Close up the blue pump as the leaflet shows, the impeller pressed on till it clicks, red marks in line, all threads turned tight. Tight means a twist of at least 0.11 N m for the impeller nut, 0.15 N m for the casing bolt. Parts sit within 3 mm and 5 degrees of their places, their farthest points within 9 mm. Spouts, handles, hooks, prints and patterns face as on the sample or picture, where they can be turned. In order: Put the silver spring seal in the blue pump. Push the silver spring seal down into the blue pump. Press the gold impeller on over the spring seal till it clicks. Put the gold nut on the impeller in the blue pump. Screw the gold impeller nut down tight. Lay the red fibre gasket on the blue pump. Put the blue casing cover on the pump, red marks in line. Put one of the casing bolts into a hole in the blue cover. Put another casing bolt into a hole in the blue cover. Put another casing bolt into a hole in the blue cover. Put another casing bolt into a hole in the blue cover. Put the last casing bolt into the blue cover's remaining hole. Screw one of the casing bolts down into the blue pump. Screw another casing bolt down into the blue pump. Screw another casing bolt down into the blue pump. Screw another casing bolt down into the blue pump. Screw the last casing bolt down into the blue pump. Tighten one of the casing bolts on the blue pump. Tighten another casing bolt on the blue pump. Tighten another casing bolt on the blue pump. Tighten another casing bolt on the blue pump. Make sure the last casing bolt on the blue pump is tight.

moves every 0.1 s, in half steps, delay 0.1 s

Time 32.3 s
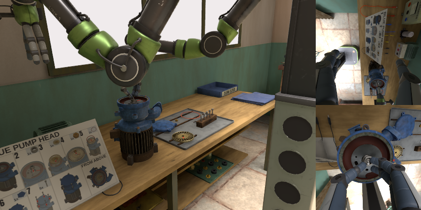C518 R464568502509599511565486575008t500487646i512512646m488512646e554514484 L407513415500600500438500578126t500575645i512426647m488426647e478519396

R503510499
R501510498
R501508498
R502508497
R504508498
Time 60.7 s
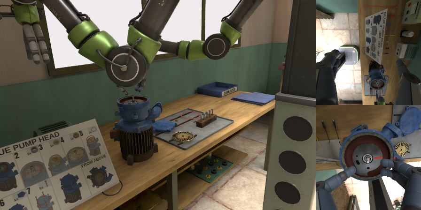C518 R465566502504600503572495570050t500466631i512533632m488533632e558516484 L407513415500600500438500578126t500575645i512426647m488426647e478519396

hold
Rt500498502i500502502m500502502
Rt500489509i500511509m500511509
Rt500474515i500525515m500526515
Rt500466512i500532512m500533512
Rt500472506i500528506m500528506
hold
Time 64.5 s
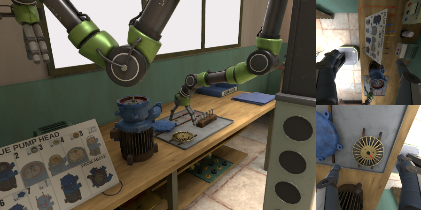C518 R526619538500600500585500448126t500425645i512574647m488574647e600532474 L407513415500600500438500578126t500575645i512426647m488426647e478519396

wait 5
R500498500
hold
hold
R501500498
hold
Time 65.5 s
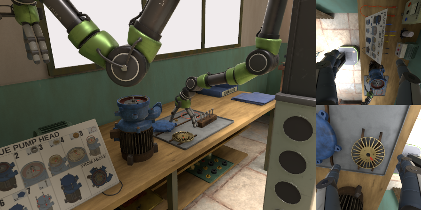C518 R526621538500600500585500448126t500425645i512574647m488574647e600532475 L407513415500600500438500578126t500575645i512426647m488426647e478519396

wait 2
R503514499
R503532499
R503560499
R502576501500502500500
R503582499
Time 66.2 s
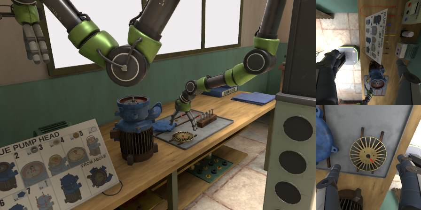C518 R526629538501600500585500448126t500425645i512574647m488574647e597531478 L407513415500600500438500578126t500575645i512426647m488426647e478519396

R500572500
R503556499
R503538499
R503522499
hold
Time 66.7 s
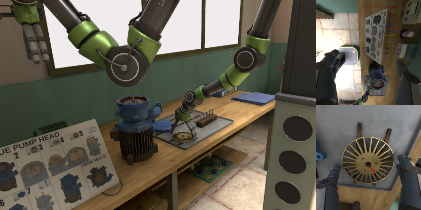C518 R526640539501600500585500447126t500425645i512574647m488574647e590529484 L407513415500600500438500578126t500575645i512426647m488426647e478519396

hold
R503500499
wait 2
Rt500505500i500495500m500495500
hold
Rt500505500m500495500
Rt500500499i500496500m500496500
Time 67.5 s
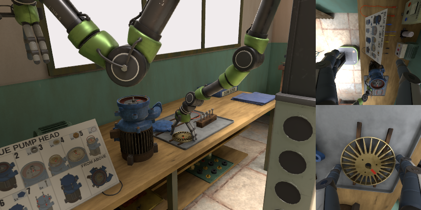C518 R526641538501600500585500447123t500429645i512569647m488569647e590529484 L407513415500600500438500578126t500575645i512426647m488426647e478519396

Rt500499500i500496500m500496500
Ri500496500m500501500
Rt500507502i500499501m500498501
Rt500517504i500494502m500492502
Rt500525504i500486503m500483503
R503498499t500523504i500483503m500482503
Ri500482503m500481503
hold
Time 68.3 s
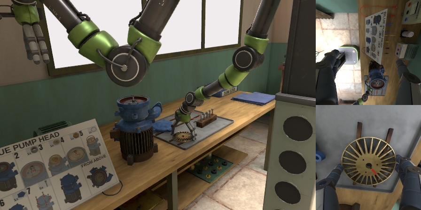C518 R526641539500600500585500447118t500433646i512567647m488568647e590529484 L407513415500600500438500578126t500575645i512426647m488426647e478519396

hold
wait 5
R503492499
R503482499
R503472499
R500462500
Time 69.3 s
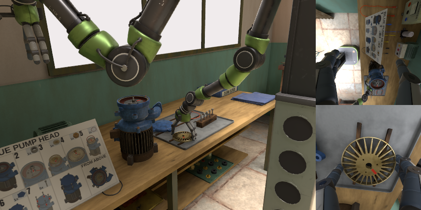C518 R526639538501600500585500447118t500433646i512567647m488567647e591530483 L407513416500600500438500578126t500575645i512426647m488426647e478519396

R502460501
R503462499
R503472499
hold
hold
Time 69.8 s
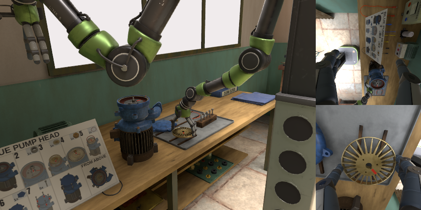C518 R526633538501600500585500447118t500433646i512567647m488567647e595531479 L407513415500600500438500578126t500575645i512426647m488426647e478519396

hold
hold
hold
R503478499
R501456498
R497422498499492502500
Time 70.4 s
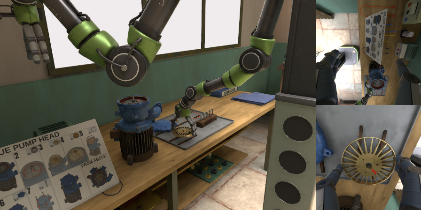C518 R526631538501600500585499447118t500433646i512567647m488567647e596531478 L407513415500600500438500578126t500575645i512426647m488426647e478519396

R493394496500482500500
R491374492500472500500
R489362491500466500500i500481503m500480503
R489358491499460502500
R488356493499456502500
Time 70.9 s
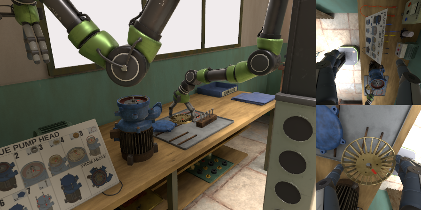C518 R524607537500600500593500464118t500432646i512567647m488567647e602532473 L407513415500600500438500578126t500575645i512426647m488426647e478519396

R487358494500452500500
R487364494500452500500
R488370493500450500500
R486376492500452500500
R481382488500450500500
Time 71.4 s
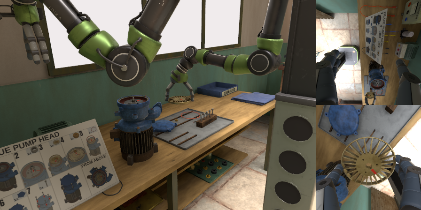C518 R521580536500600501600500497118t500432646i512567647m488567647e601532474 L407513415500600500438500578126t500575645i512426647m488426647e478519396

R475388484498452499500
R460398477498450499500
R445410471498452499500
R433422463499450502500
R426432461499452502500
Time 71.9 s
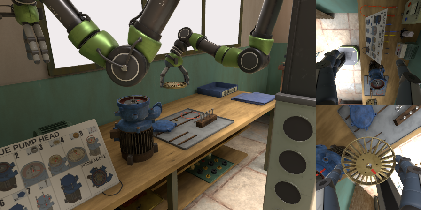C518 R512560531500600500595500531118t500432646i512567647m488567647e591530482 L407513416500600500438500578126t500575645i512426647m488426647e478519396

R420440457499452502500
R417446455500452500500
R416448453500452500500
R416450453500452500500
R415450452499452502500
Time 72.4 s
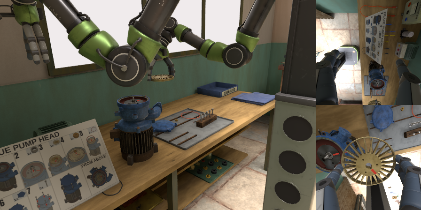C518 R495550522500600501579499562118t500432646i512567647m488567647e577525488 L407513415500600500438500578126t500575645i512426647m488426647e478519396

R412450452499452502500
R410448451499452502500
R407446449499450502500t500520503
R404444447500450500500
R400442445500452500500
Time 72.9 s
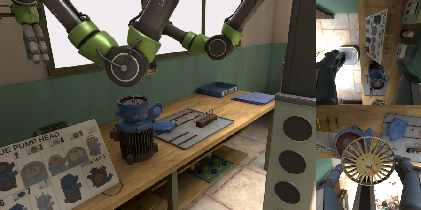C518 R475540512500600500552500585118t500432646i512566647m488567647e558515491 L407513415500600500438500578126t500575645i512426647m488426647e478519396

R395440442500454500500
R393438441499456502500
R393438441499458502500
R398438444499462502500
R410444448499470502500
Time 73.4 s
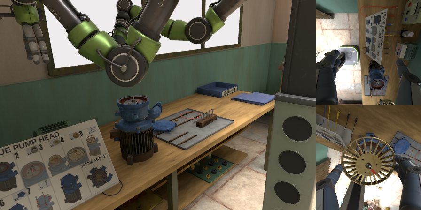C518 R453529500500600500524500597118t500432645i512566647m488566647e537496491 L407513415500600500438500578126t500575645i512426647m488426647e478519396

R426452456499478502500
R447464467499486502500
R466474479
R484482488
hold
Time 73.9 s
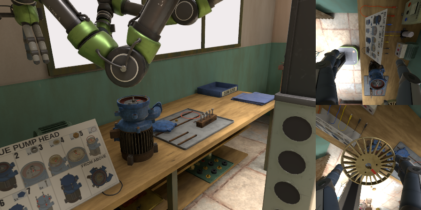C518 R441523493500600500513500599118t500432645i512566647m488566647e527481489 L407513415500600500438500578126t500575645i512426647m488426647e478519396

hold
hold
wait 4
R507494500
hold
hold
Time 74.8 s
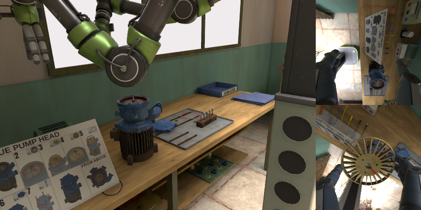C518 R441522493500600499513501599118t500432645i512566647m488566647e526480489 L407513415500600500438500578126t500575645i512426647m488426647e478519396

hold
hold
B500494504
B501483511
B502469520
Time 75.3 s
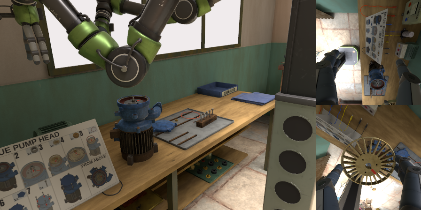C518 R441523492500600500512500599118t500432645i512566647m488566647e528481490 L408513414500600500436500577126t500575645i512426647m488426647e481519397

B502458527
B503449533
B504442537
B504436541
B504434543
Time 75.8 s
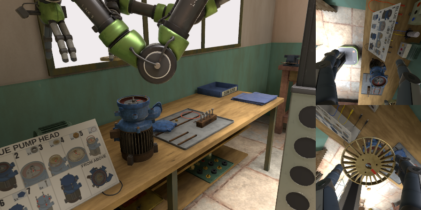C518 R452522496500600499499501600118t500432645i512566647m488566647e537481504 L430512415500600500427500569126t500575645i512426647m488426647e502519405

B505435543
B505438541
B504443537
B503450532
B503460526
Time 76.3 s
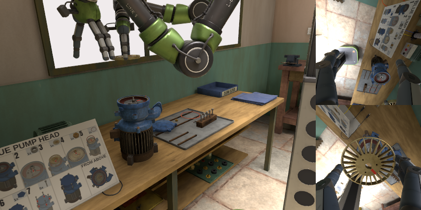C518 R463522501500600499485501599118t500432645i512566647m488566647e546480520 L452513417500600500418500558126t500575645i512426647m488426647e525519418

B502471520
B501483512
hold
hold
hold
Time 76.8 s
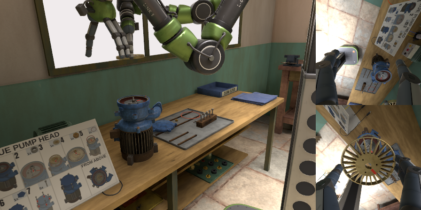C518 R465522502500600499481501598118t500432645i512566647m488566647e547480525 L457513418500600500416500554126t500575645i512426647m488426647e531519422

hold
hold
hold
hold
hold
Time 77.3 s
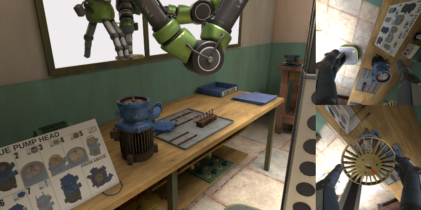C518 R465522502500600499481501598118t500432645i512566647m488566647e548481525 L458512418500600500416500554126t500575645i512426647m488426647e531519422

hold
hold
hold
hold
hold
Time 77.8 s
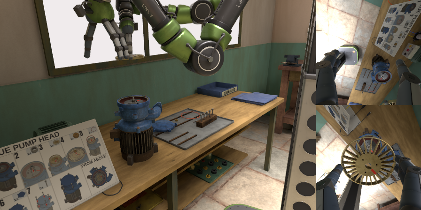C518 R465522501500600500481500598118t500432645i512566647m488566647e547481525 L457513417500600500416500554126t500575645i512426647m488426647e531519422

R505496503 L505498503
R506504501e496500500 L504506500e497508501
R506516499e496512500 L503520499e497520501
R506532499e496530500 L503536499e497536501
R504546500e496540500 L504550500e499548502
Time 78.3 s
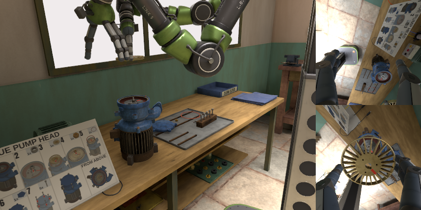C518 R465525502500600499481501598118t500432645i512566647m488566647e548483525 L457516417500600500416500554126t500575645i512426647m488426647e531522422

R504558500e497548501 L504562500e503556502
R503560502e497548501 L503562502e503558502
R506556501e497548501 L503558502e502556501
R506550501e496546500 L504552500e499554502
R504546500e496546500 L504548500e496552500
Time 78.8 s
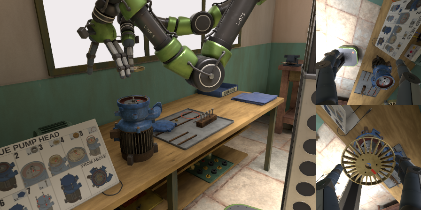C518 R465538502500600499481501598118t500432645i512566647m488566647e548495525 L457528417500600500416500554126t500575645i512426647m488426647e532533422

R504550500e496546500 L504552500e497554501
R504550500e496546500 L504554500e497554501
R504548500e496546500 L504552500e497552501
R504546500e496546500 L504548500e496552500
R504546500e496546500 L504550500e496552500
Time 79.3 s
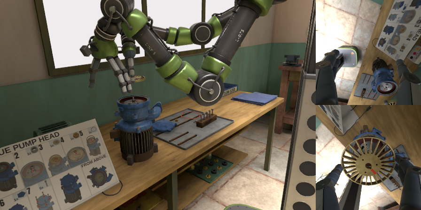C518 R465549502500600499481501598118t500432645i512566647m488566647e548506525 L457540417500600500416500554126t500575645i512426647m488426647e532545422

R504548500e496548500 L504552500e497554501
R506550501e496548500 L504554500e497554501
R504550500e497548501 L503552502e497554501
R504546500e496546500 L503548502e496552500
R504538500i500483503m500480503e494544501 L503540502e491548499
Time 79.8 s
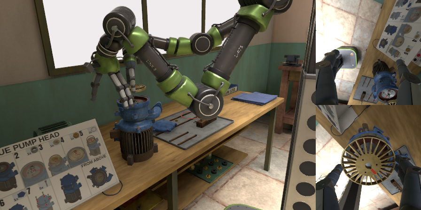C518 R465560501500600499481501598118t500432645i512566647m488566647e548517525 L457551417500600500416500554126t500575645i512426647m488426647e532556422

R504524500e494532501 L504528500e489536498
hold
hold
hold
hold
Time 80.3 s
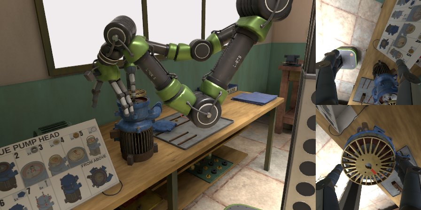C518 R465564501500600499481501598118t500432645i512566647m488566647e547522525 L458554417500600500416500554126t500575645i512426647m488426647e531561422

R507506504
R506516506500502500500
R506522506
R505522503
R505520503
R504518500
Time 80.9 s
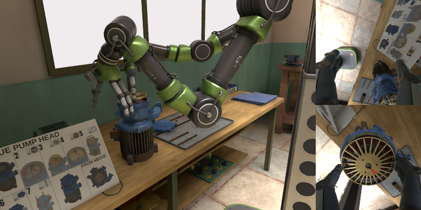C518 R465568502500600499482501598118t500432645i512566647m488566647e548524525 L457555417500600500416500554126t500575645i512426647m488426647e531561422

R504510500
hold
R504498500
hold
hold
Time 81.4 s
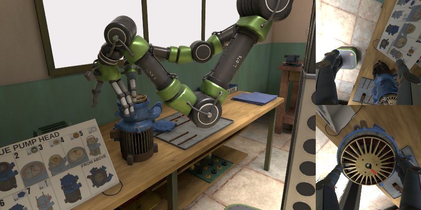C518 R465570502500600500482500598118t500432645i512566647m488566647e548524525 L458555417500600500416500554126t500575645i512426647m488426647e531561422

hold
R504498498
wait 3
R504500500t500515503i500487503m500485503
Rt500505501i500496501m500495501
Rt500499500i500501500m500501500
Rt500498500i500502500m500502500
Rt500497500i500503500m500503500 L502498501
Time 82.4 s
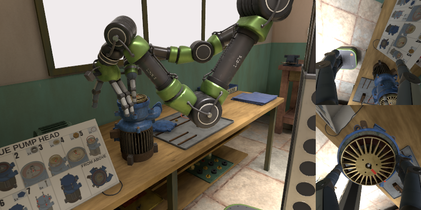C518 R465570502500600500482500598121t500430645i512568647m488568646e548524525 L458555417500600500416500554126t500575645i512426647m488426647e531561422

Rt500496500i500504500m500504500
Rt500495500i500505500m500505500
Ri500505499m500504500
Ri500505499m500503500
hold
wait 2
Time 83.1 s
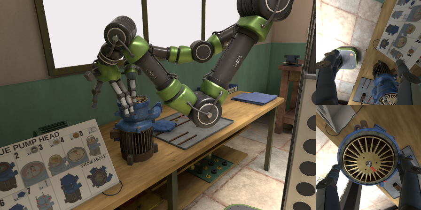C518 R465570502500600500482500598126t500424645i512576646m488575647e548524525 L457555417500600500416500554126t500575645i512426647m488426647e531561422

hold
Ri500499501
R504498500i500498501
R503490499500500500500
R504482498502500501500i500497500
R503478495i500498500
R503478495503500502500m500499500
Ri500501500
R503490499
